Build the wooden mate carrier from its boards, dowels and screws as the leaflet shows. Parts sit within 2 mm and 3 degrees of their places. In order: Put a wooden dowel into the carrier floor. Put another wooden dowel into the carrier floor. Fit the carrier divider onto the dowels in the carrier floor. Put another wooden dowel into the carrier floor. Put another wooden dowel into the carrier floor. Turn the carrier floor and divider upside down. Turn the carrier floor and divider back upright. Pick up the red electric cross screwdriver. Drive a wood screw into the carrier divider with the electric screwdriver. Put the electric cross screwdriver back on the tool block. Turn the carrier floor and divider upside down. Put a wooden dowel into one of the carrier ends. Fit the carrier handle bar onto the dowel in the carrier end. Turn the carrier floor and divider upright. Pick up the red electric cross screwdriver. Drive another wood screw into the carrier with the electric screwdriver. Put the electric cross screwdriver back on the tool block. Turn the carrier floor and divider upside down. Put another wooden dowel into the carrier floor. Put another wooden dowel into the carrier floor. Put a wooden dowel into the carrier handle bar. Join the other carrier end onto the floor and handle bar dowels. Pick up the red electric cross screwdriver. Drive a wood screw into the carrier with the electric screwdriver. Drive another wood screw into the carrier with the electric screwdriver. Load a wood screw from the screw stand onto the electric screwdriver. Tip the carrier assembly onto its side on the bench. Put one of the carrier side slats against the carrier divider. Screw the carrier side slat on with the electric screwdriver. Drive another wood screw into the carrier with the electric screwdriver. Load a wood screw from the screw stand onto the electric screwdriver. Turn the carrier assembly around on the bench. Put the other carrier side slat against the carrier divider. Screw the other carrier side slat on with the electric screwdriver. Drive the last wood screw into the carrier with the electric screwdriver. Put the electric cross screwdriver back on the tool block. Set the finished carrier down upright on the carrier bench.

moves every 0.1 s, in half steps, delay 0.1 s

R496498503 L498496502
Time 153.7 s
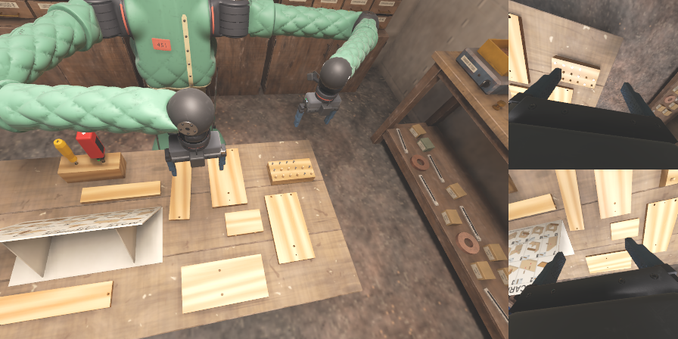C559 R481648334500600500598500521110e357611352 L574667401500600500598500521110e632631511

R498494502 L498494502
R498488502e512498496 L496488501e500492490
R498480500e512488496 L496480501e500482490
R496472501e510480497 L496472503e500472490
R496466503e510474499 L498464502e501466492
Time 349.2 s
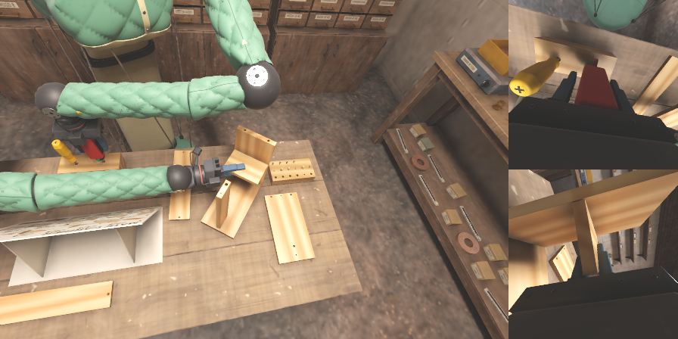C559 R515680357597500524500400500016e345643315 L392684368500600502599500517066e515607377

L500494502
L500482502
L500464502
L500434502
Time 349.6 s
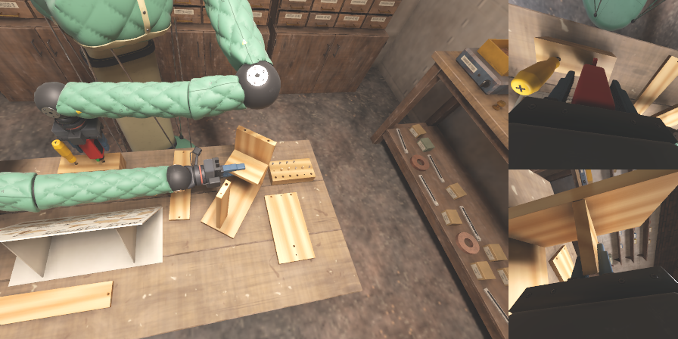C559 R515680357597500524500400500016e345643315 L392682368500600502599500517066e515605376

L502410502e512452488
L502396502e512444486
L507402503500500500460e517448491
L531408507500500500460e541450506
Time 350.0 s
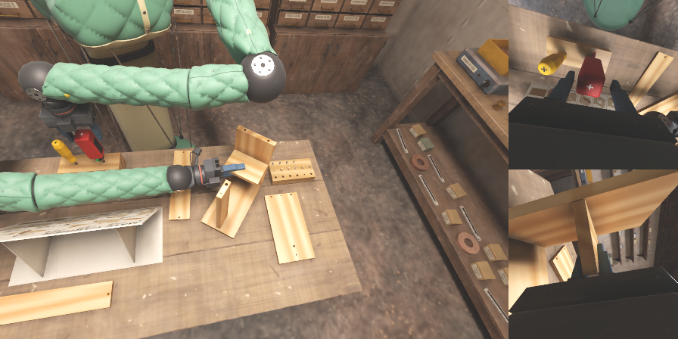C559 R515680357597500524500400500016e345643315 L392664368500600502599500517066e517595374

L564412511500500500460
L598426518500500500474
L614440519
L624450520
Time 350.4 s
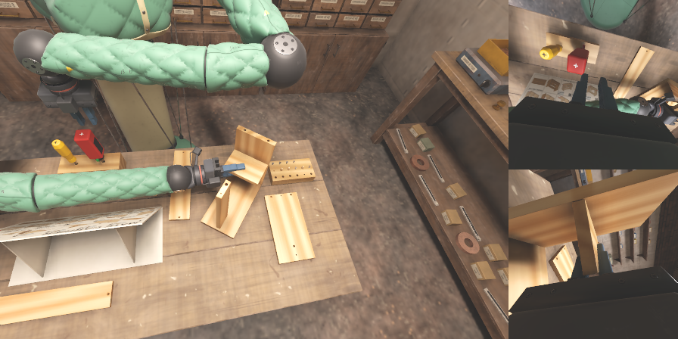C559 R515680357597500524500400500016e345643315 L407648370500600502599500517021e535585382

L626460519500502500500
L630468519500506500500e618456600
L632474519500508498500
L634480518500508498500
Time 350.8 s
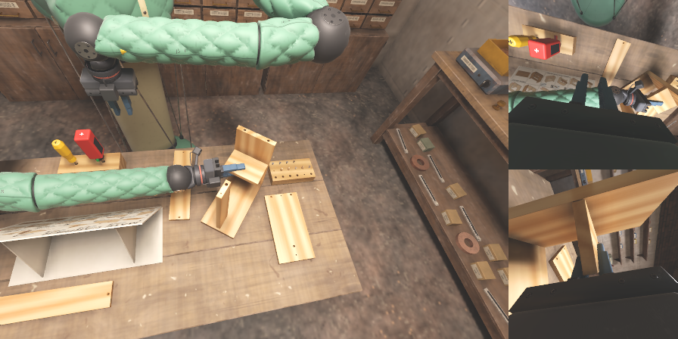C559 R515680357597500524500400500016e345643315 L434640373499600501599501514021e558576401

L634486518502510500500
L634490516500512500500
L634494514500514500500
L636498514500514498500e574478641
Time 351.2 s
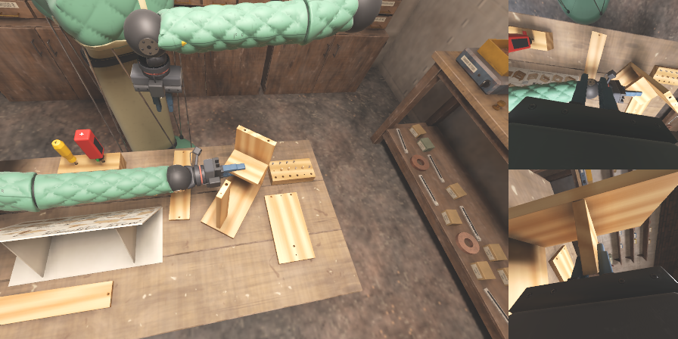C559 R515680357597500524500400500016e344643315 L462638376499600501600501507021e578571429

L633504512500516498500e558478633
L633510510500518498500e552482634
L635516508500518500500e542490631
L635520508500520500500
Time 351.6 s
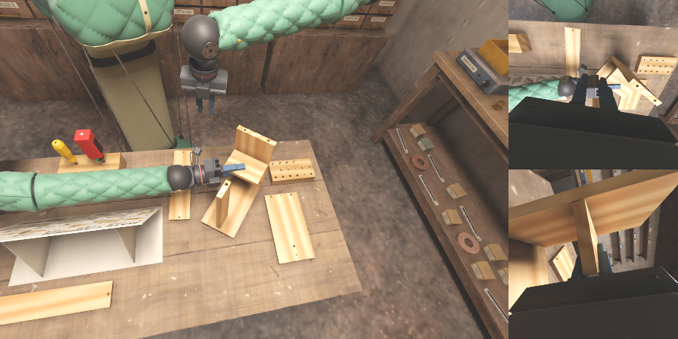C559 R515680357597500524500400500016e344643315 L489639378499600501600501495021e589567457

L634528506500520498500
L630536505498522498500
L624544502498522498500e510504581
L619554498500524498500
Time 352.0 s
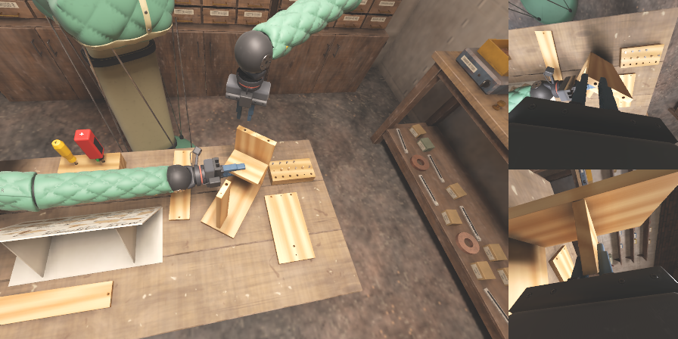C559 R515680357597500524500400500016e344643314 L517646380499600501598501480021e593567479

L613562495500524498500
L606578494500524500500
L596590492498524500500
L581602490498522498500e497530494
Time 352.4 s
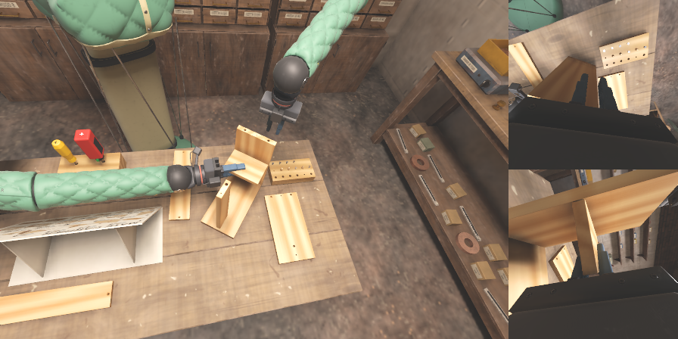C559 R515680357597500524500400500016e344642314 L540661379499600501593501463021e593572489

L567614488498520498500
L543614488498516498500
L527618490500512498500
L511606492e490550457
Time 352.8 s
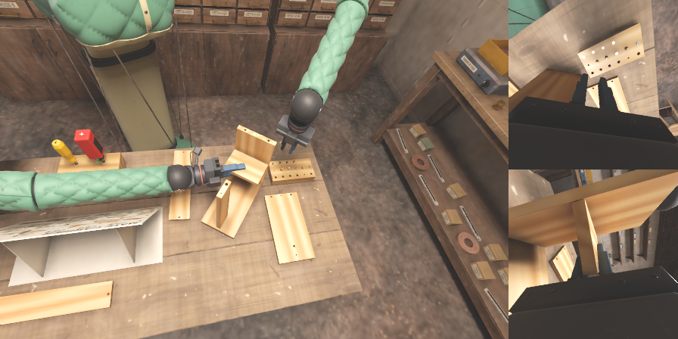C559 R515680357597500524500400500016e344643314 L554684377499600500587501451021e592580486

L501586496e490542461
L496560499e494528471
L496540501
L496516499
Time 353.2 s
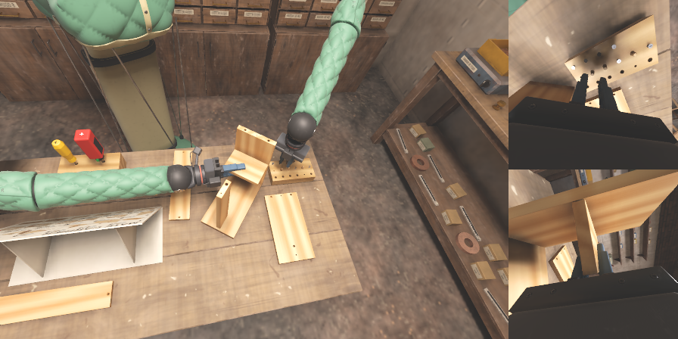C559 R515680357597500524500400500016e344643315 L555701376500600500587500450021e591586481

hold
hold
hold
hold
hold
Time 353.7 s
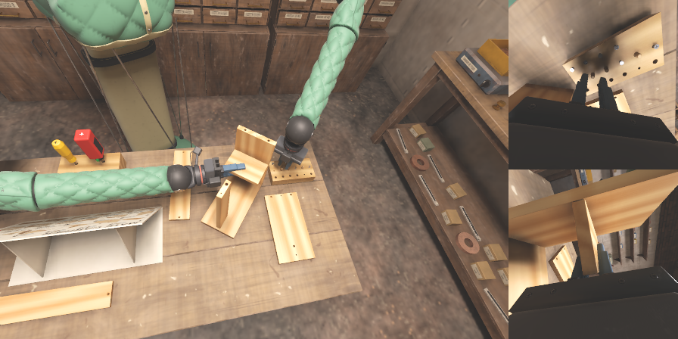C559 R515680357597500524500400500016e344643315 L555703376500600500587500450021e591586481

L496496499
L495496497
hold
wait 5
L496508501
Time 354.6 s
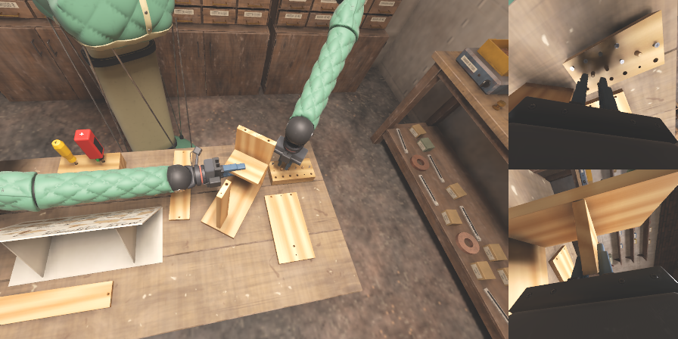C559 R515680357597500524500400500016e344643315 L555703375500600500587500450021e590587480

L496520503
L496526503
L498522500
L496512501
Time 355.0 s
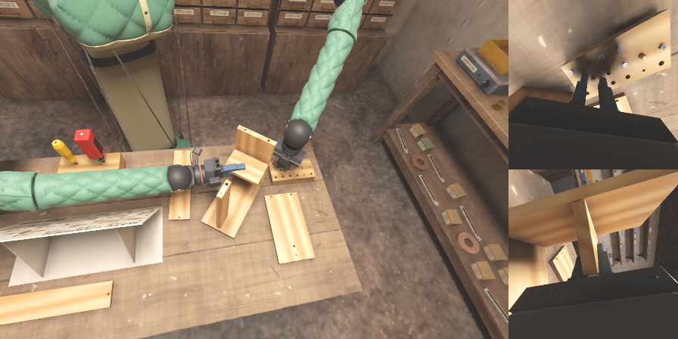C559 R515680357597500524500400500016e344643315 L554708375500600500587500450021e590589479

hold
hold
hold
L498498500500500500480
hold
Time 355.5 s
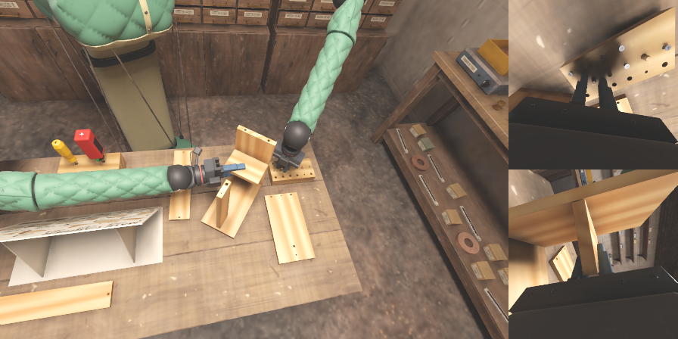C559 R515680357597500524500400500016e344643315 L554709375500600500587500450021e590590479

hold
hold
L498494500
L498480500
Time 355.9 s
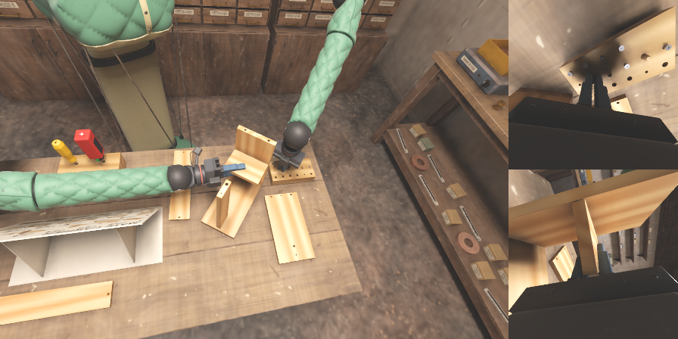C559 R515680357597500524500400500016e344643315 L554709375500600500587500450006e590590479

L498462500
L498434500
L498406500e507462509
L502382500e510446513
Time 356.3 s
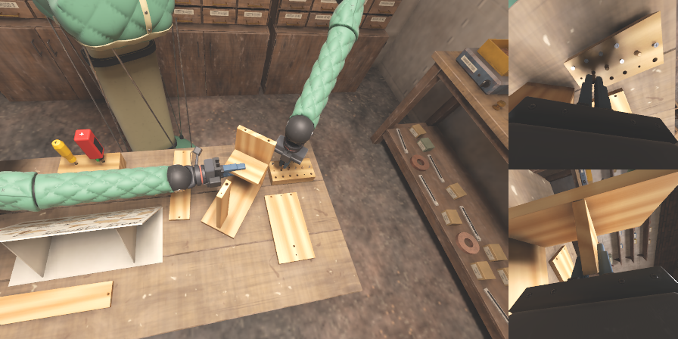C559 R515680357597500524500400500016e344643315 L554697375500600500587500450006e591584483

L502372500e511442517
L495368495e507450509
L486364490e507450503
L471366484e504452489
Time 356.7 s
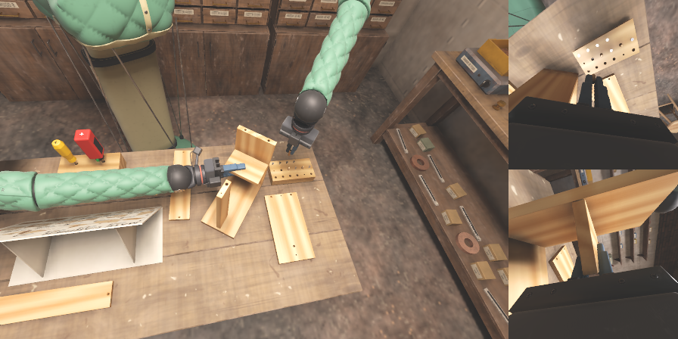C559 R515680357597500524500400500016e344643314 L554670374500600499587500450006e593572487

L457374482
L442386476
L429394472
L423412471e497472440
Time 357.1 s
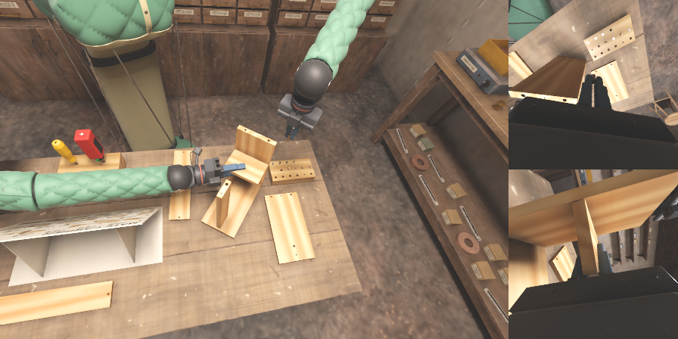C559 R515680357597500524500400500016e344643314 L544646370500600500587500450006e593564483

L425434475e494476436
L439460483e494488446
L452478487e495494456
L471502494e495508468
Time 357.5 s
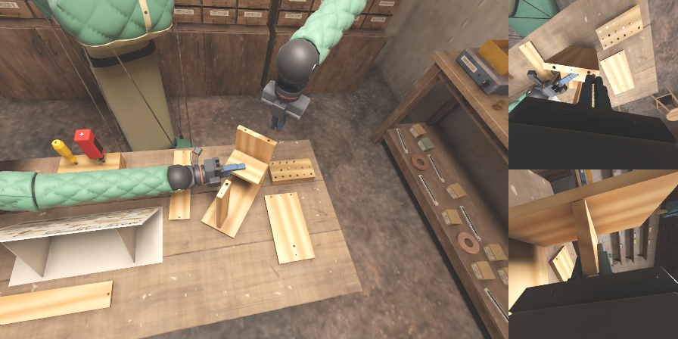C559 R515680357597500524500400500016e345643315 L531637365500600500587500450006e592560474

L490518500e497514482
L498516502
hold
hold
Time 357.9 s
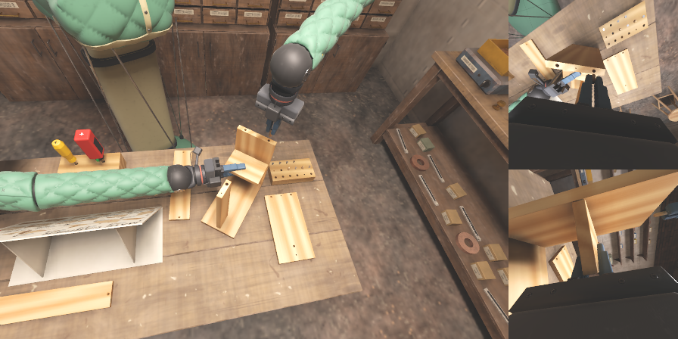C559 R515680357597500524500400500016e344643315 L530640365500600500587500450006e592561472

hold
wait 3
L498512500
L500526500
L498530500
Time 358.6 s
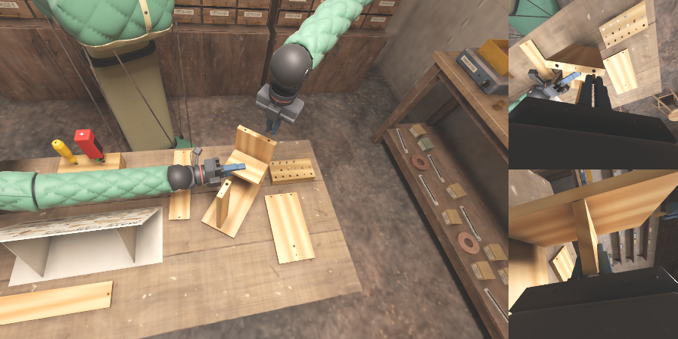C559 R515680357597500524500400500016e344643315 L530642365500600500587500450006e592563472

L498522500
L496516501
L496516501
L498518500
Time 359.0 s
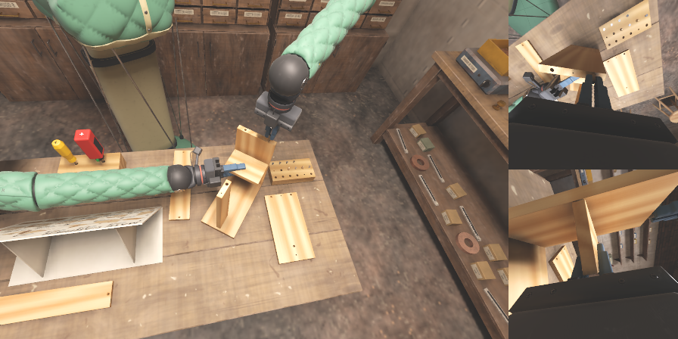C559 R515680357597500524500400500016e345643315 L530646365500600500587500450006e592565472

L498522500
hold
L496516501
hold
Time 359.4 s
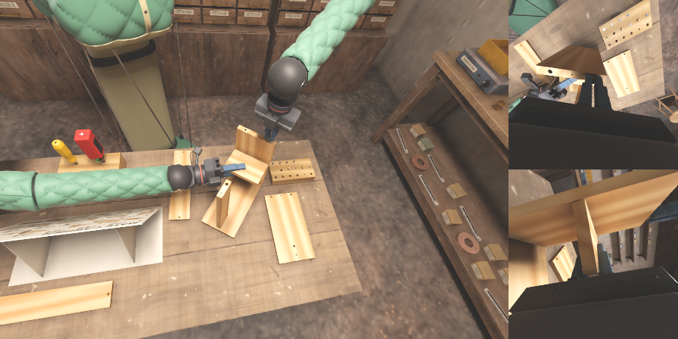C559 R515680357597500524500400500016e345643314 L530648365500600500587500450006e592566471

hold
L496504501
L496498501
L496496501
L496496501500500500510
L496496501500500500508
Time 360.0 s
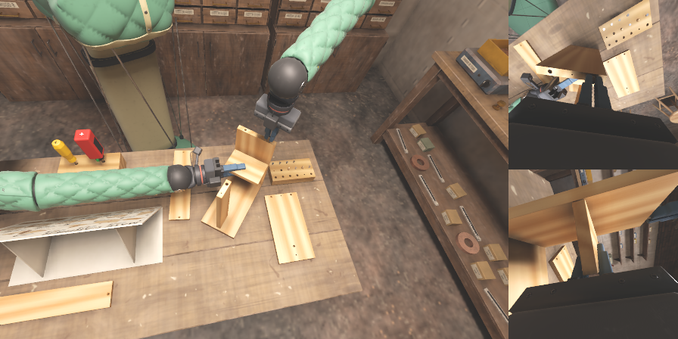C559 R515680357597500524500400500016e344643315 L530648365500600500587500450006e592566471

hold
hold
L496494501
L496484501
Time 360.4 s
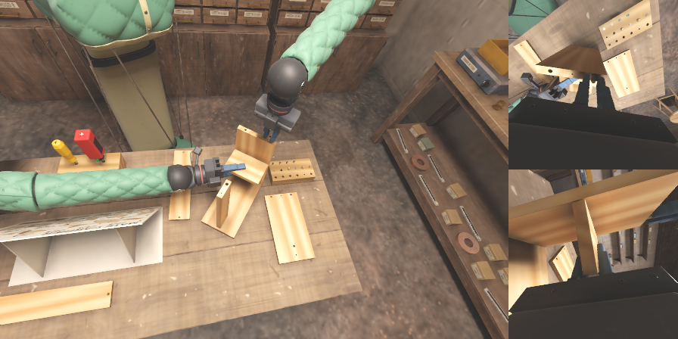C559 R515680357597500524500400500016e344643315 L530648365500600500587500450014e592566471

L496474501
L498478500
Le498492488
hold
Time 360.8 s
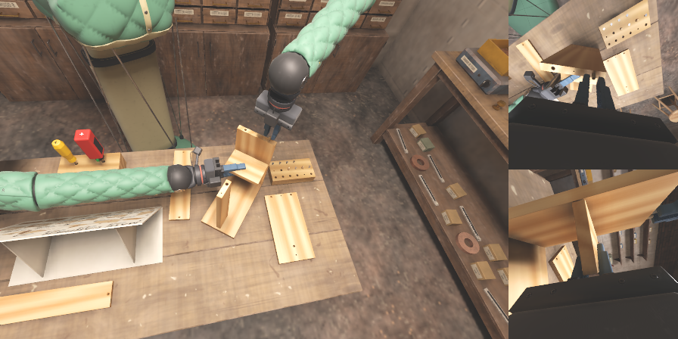C559 R515680357597500524500400500016e344643315 L530644365500600500587500450014e592564472

hold
hold
L496498501500500498486
hold
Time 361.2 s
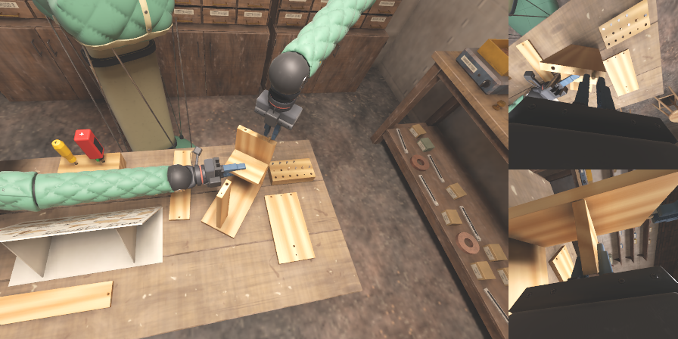C559 R515680357597500524500400500016e345643315 L530644365500600500587500450014e592563471

hold
hold
hold
L498502502
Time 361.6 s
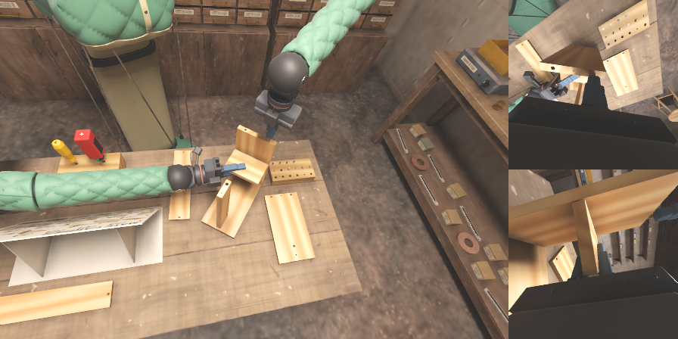C559 R515680357597500524500400500016e345643315 L530645365501600500587499450000e592563471

L498510500
L496518501
L496522501
L496530503
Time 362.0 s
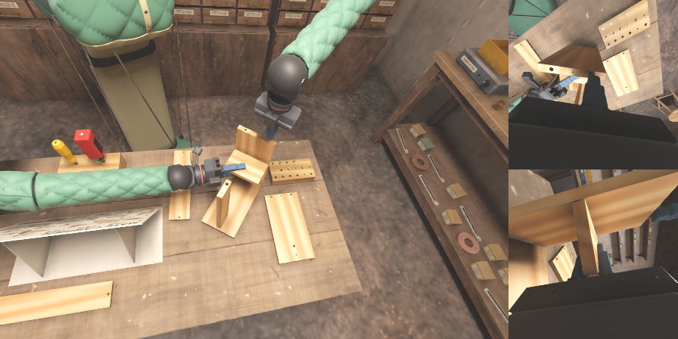C559 R515680357597500524500400500016e345643315 L530646364501600500587499450000e592564471

L496540503
L496546503
L496544503
L496540503
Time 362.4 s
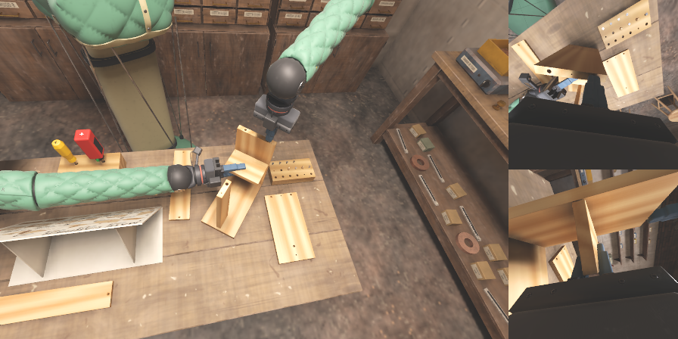C559 R515680357597500524500400500016e345642314 L530648364501600500587499450000e592566470

hold
hold
L496504503
L499474504500500502520
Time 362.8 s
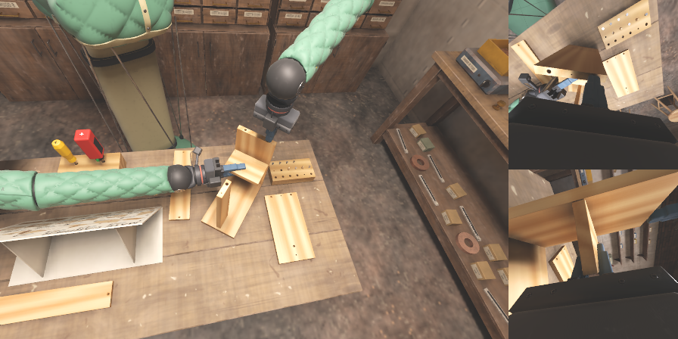C559 R515680357597500524500400500016e345642314 L530648365501600500587499450000e592566470

L508472511e502486512
L520490523
L538532535
L553568541
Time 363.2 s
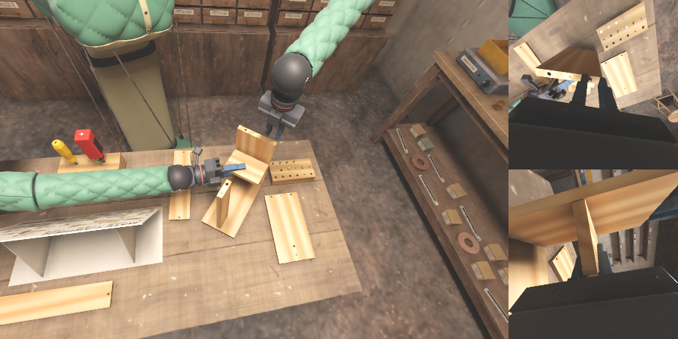C559 R515680357597500524500400500016e345643315 L535648368501600500587500450020e593565477

L565592541
L572602536e499538536
L571608528e497538521
L570612520e498538510
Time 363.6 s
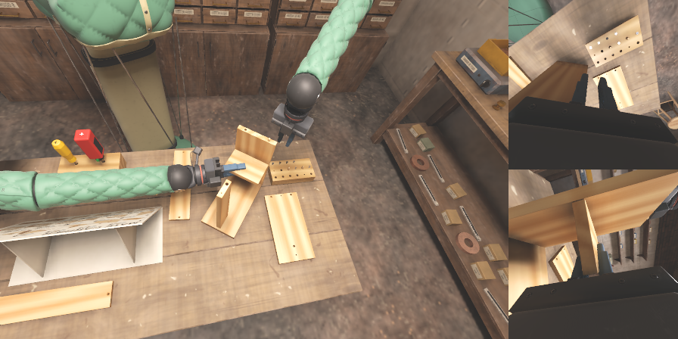C559 R515680357597500524500400500016e345642314 L550669375500600500586500450020e593572486

L563618513e495544497
L553612502
L534604499
L516590498
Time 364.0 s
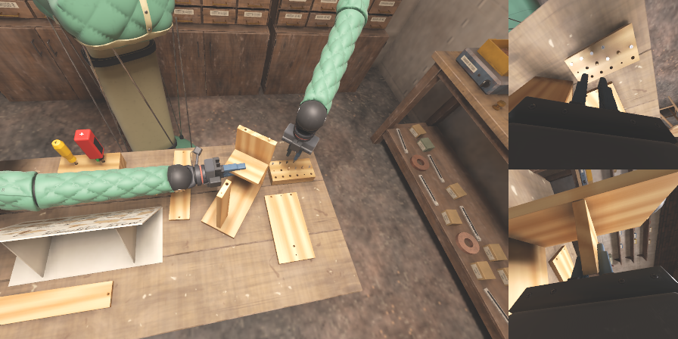C559 R515680357597500524500400500016e344643315 L561693377500600500587500450020e592581486

L504560497
L500540500
L496516501
L496506501e497506482
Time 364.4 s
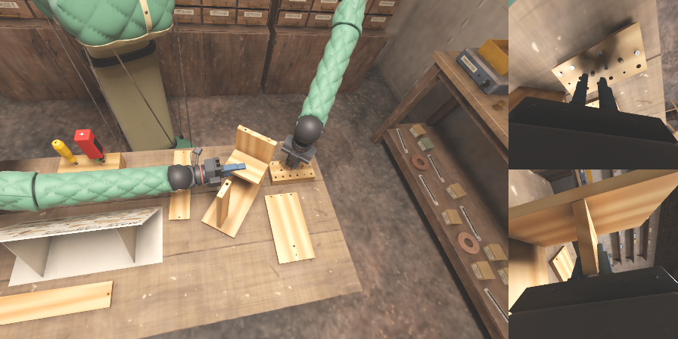C559 R515680357597500524500400500016e345643314 L562703377500600500587500450020e591586484

Le499498482
L498496500
hold
hold
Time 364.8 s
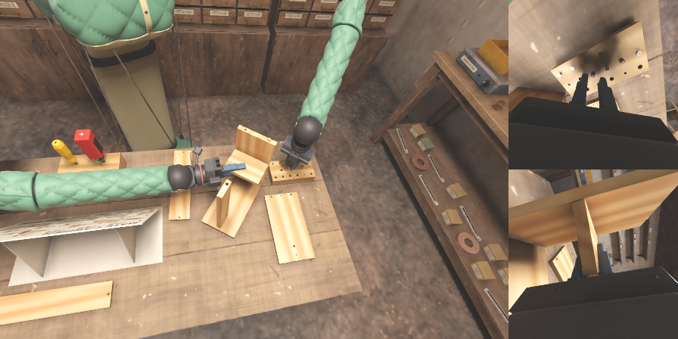C559 R515680357597500524500400500016e345643315 L562703376500600500587500450020e591585483

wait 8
L496508501
L496518501
L496524503500500502500
L498522502
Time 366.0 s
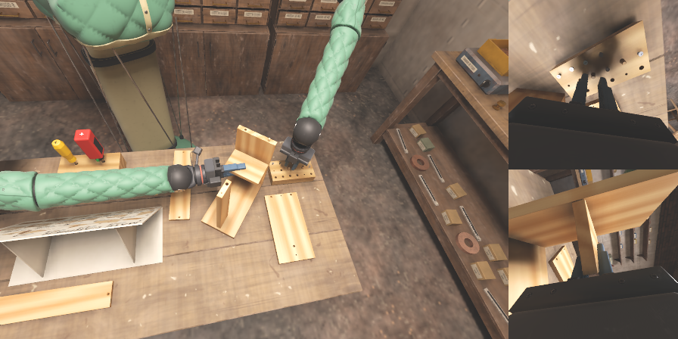C559 R515680357597500524500400500016e345643314 L562706376500600500587500450020e590587482

L498514502
L498502500
hold
hold
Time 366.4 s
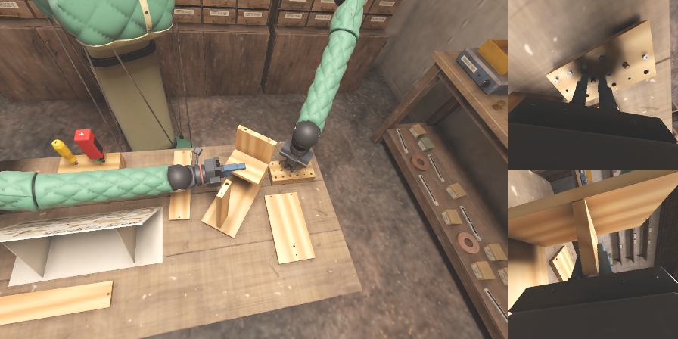C559 R515680357597500524500400500016e345643314 L562709377499600500587500450020e590588482

hold
L498498500500500500480
hold
hold
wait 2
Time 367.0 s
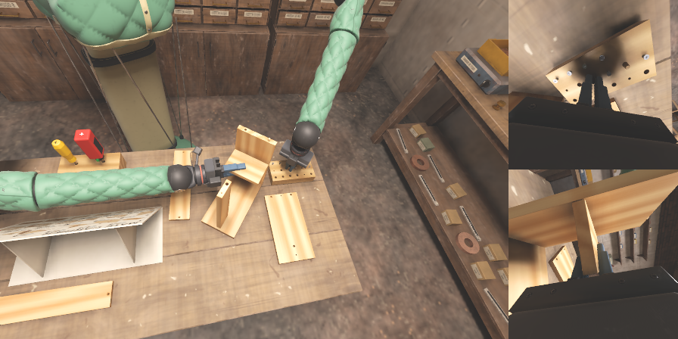C559 R515680357597500524500400500016e345642314 L562709377499600500586501450006e590588482

hold
L496488501
L496474501
L496448503
L494420503500502498500
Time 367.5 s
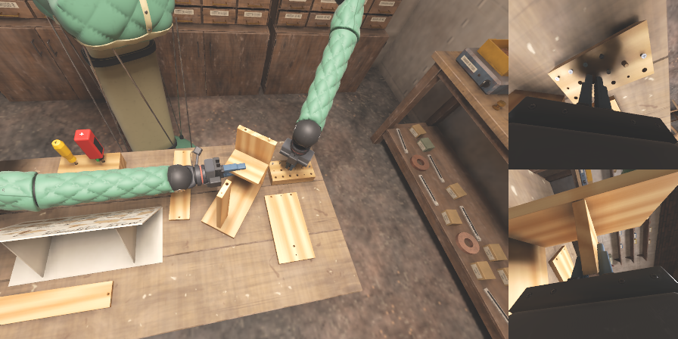C559 R515680357597500524500400500016e345643314 L562704377499600500587501450006e591586483

L485396506500506500500e508458515
L468384515502514500500e509452517
L449382522502522500500e506454515
L431388523502528500500e505458509
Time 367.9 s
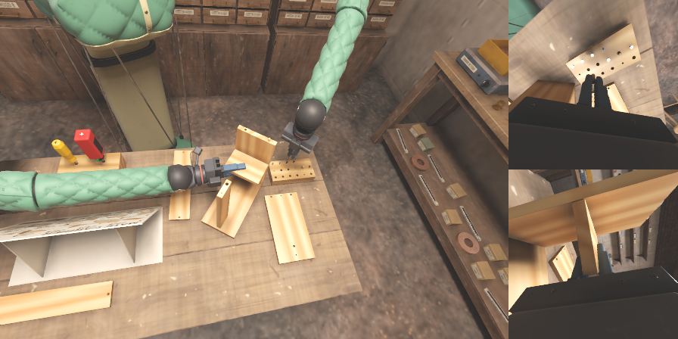C559 R515680357597500524500400500016e345642314 L556682379500600500582500442006e592576490

L418392518500532500500e504462499
L413400511500534502500e502470484
L407402502502534502500e504468471
L404404494502536500500e501470451
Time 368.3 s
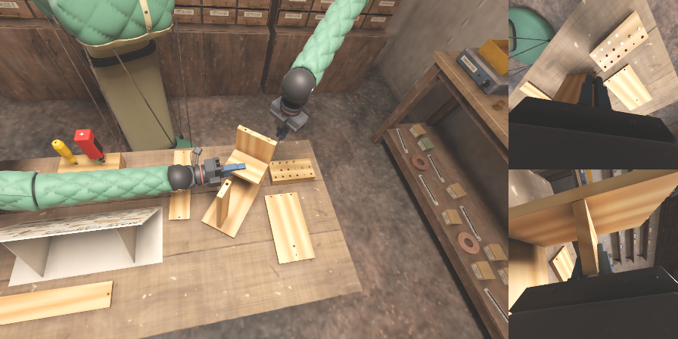C559 R515680357597500524500400500016e345642314 L539661382500600500566500425006e593568490

L403406488502536500500e499470439
L406410482500536502500e498466436
L414416477500532502500
L427430475500528500500
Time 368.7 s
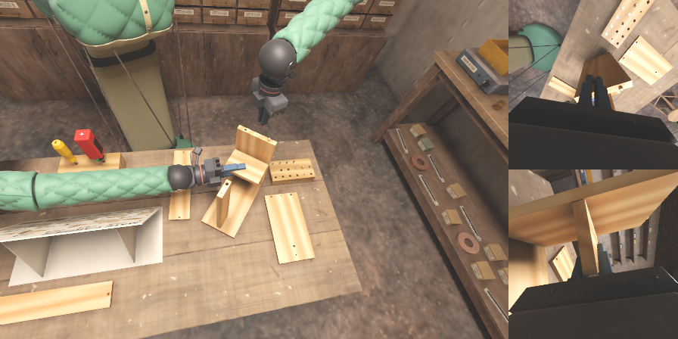C559 R515680357597500524500400500016e345643314 L521643378500600500546500411006e593561478

L442448476500522500500
L459474480500516500500
L474496488500510500500
L487514494
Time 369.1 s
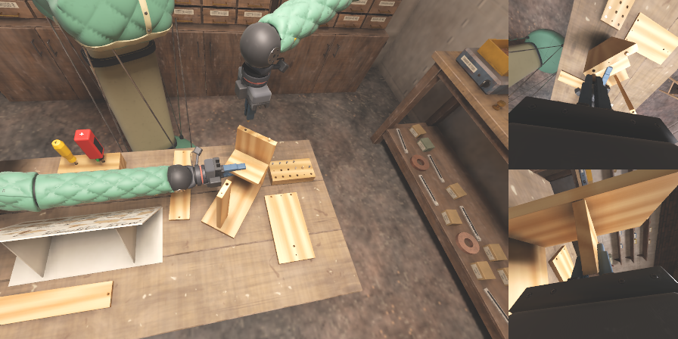C559 R515680357597500524500400500016e345643315 L512637374500600500534500406006e592559469

L496518501
L498510502
L498500502500500500500
R496498503
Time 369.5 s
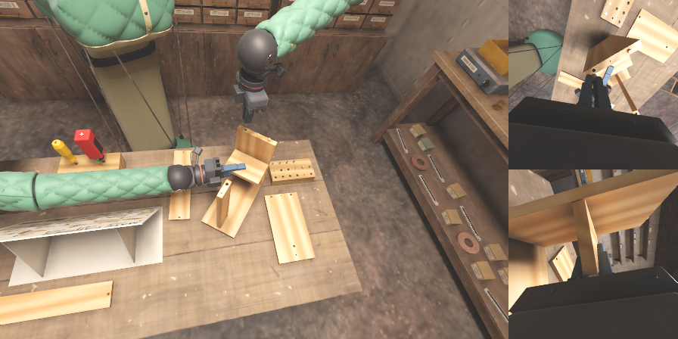C559 R515680357597500524500400500016e344643315 L512640374500600500534500406006e592560468

hold
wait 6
L498514498
L500530498
L498532500
